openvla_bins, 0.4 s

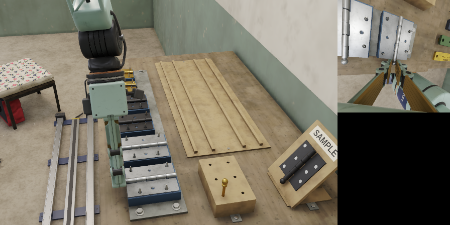R -127 161 853, 9 98 18, 19 16 -97, 13. Base. Camera 659, 1 -83 -56

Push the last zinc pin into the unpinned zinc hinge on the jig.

128 128 128 128 128 128 44 128 128 128
